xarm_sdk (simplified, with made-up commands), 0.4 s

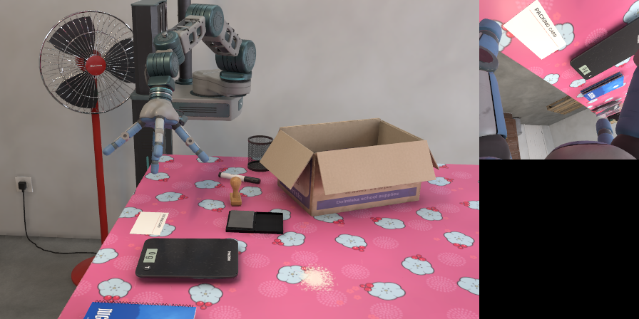R 3 -747 157, 2 -56 -83, 23 -80 55, 160, tips 0 -94 157, 124 0 138, 0 93 157, -124 0 138. Camera 295 -2091 658, -6 94 -34, 100 6 1
arm.set_servo_cartesian([3.5, -746.7, 156.9, 146.5, 6.6, 11.7])
arm.set_gripper_position(850)
arm.move_thumb(0.0, -94.0, 157.5)
arm.move_index(123.7, 0.0, 138.5)
arm.move_middle(0.0, 93.4, 157.5)
arm.move_ring(-123.9, 0.0, 138.3)

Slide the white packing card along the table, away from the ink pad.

arm.set_servo_cartesian([-87.0, -782.0, 119.1, 139.0, 7.0, 10.4])
arm.move_index(123.6, 0.0, 138.6)
arm.move_middle(0.0, 94.2, 157.9)
arm.move_ring(-123.9, 0.0, 138.4)
